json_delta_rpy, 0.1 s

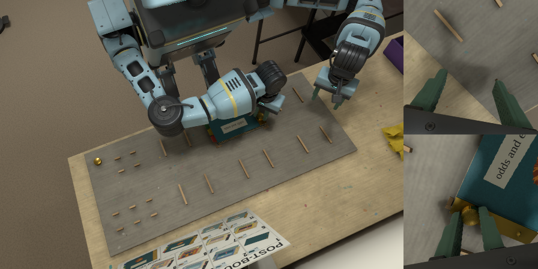R 425 105 54, 0 0 -100, -78 -62 0, 24. L 490 299 109, 0 0 -100, -81 -59 0, 64. Base. Camera 847 -250 954, -43 14 -89, 39 92 -4

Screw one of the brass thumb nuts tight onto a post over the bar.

{"right": {"rotation": {"roll": 0.0, "pitch": 0.0, "yaw": -1.7}, "grip": 0.00}}
